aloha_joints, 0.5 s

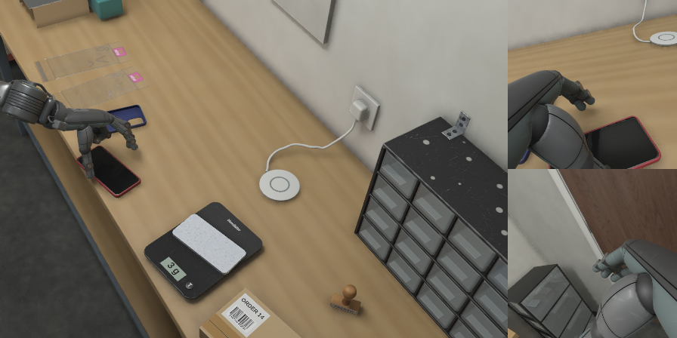R joints -6 66 97 87 -16 46, 618 -577 223, 58 68 -45, 79 -61 9, 114, tips 18 -13 147, 25 124 148, 5 125 149, -15 125 145, -33 123 122. L joints -21 43 130 6 -72 88, 418 513 46, 34 -16 -93, -53 -84 -5, 108, tips 18 8 148, 28 -118 149, 8 -118 149, -12 -48 78, -26 -47 71. Torso joints 862. Camera 861 -404 1123, -7 66 -74, 98 17 7
[-0.366, 0.759, 2.264, 0.098, -1.265, 1.538, 0.95, 0.018, 0.008, 0.148, 0.028, -0.118, 0.149, 0.008, -0.118, 0.149, -0.012, -0.048, 0.078, -0.026, -0.047, 0.071, -0.103, 1.152, 1.689, 1.524, -0.276, 0.807, 1.00, 0.018, -0.013, 0.147, 0.025, 0.124, 0.148, 0.005, 0.125, 0.149, -0.015, 0.125, 0.145, -0.033, 0.123, 0.122, 0.862]

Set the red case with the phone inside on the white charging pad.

[-0.421, 0.772, 2.273, 0.103, -1.177, 1.597, 0.94, 0.018, 0.007, 0.148, 0.028, -0.118, 0.149, 0.008, -0.118, 0.149, -0.012, -0.048, 0.078, -0.025, -0.046, 0.071, -0.103, 1.151, 1.689, 1.523, -0.277, 0.806, 1.00, 0.018, -0.013, 0.147, 0.025, 0.124, 0.148, 0.005, 0.125, 0.149, -0.015, 0.125, 0.145, -0.033, 0.123, 0.122, 0.862]
